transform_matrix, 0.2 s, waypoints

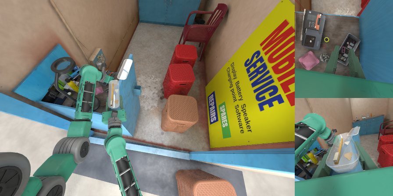R 332 363 254, 63 77 0, 77 -63 0, 58. L 444 574 120, 48 15 -86, 29 -96 0, 26. Base. Camera 248 43 758, 35 32 -88, 67 -75 0
right matrix: 0.000 0.773 0.635 0.332 -0.001 -0.635 0.773 0.363 1.000 -0.001 0.001 0.254; gripper: 0.058
left matrix: 0.825 0.293 0.484 0.444 0.254 -0.956 0.146 0.574 0.505 0.002 -0.863 0.120; gripper: 0.026
base: 0.000 0.000 0.000

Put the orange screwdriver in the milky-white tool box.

right matrix: 0.001 0.773 0.635 0.332 -0.001 -0.635 0.773 0.363 1.000 -0.001 0.000 0.254; gripper: 0.046
left matrix: 0.862 0.128 0.490 0.419 0.111 -0.992 0.064 0.556 0.494 -0.001 -0.869 0.078; gripper: 0.015
